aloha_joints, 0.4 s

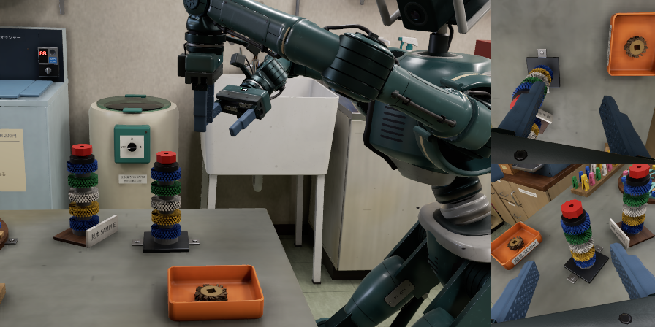R joints 96 55 -92 131 -132 38 54, 467 -51 218, 63 65 -42, 72 -70 0, 77. L joints 114 28 -92 75 -70 104 -145, 511 145 275, 0 -3 -100, 24 97 -3, 60. Torso joints 310. Base. Camera 591 1238 520, -14 -95 -28, -99 13 4
[1.996, 0.486, -1.604, 1.306, -1.225, 1.808, -2.527, 0.54, 1.681, 0.964, -1.610, 2.286, -2.307, 0.663, 0.939, 0.70, 0.310, 0.000, 0.000, 0.000]

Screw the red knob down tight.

done
